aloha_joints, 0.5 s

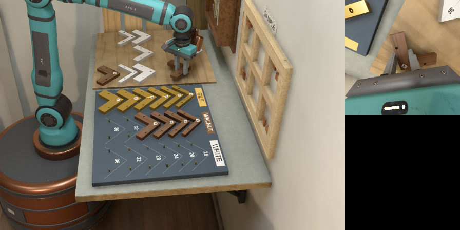R joints 21 0 104 0 76 -61, 617 -211 38, 0 0 -100, -64 77 0, 31. Camera 254 -1600 946, 18 76 -62, 97 -23 0
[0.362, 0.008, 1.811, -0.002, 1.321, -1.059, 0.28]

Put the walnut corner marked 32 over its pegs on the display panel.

[0.494, -0.033, 1.776, -0.002, 1.397, -1.191, 0.00]
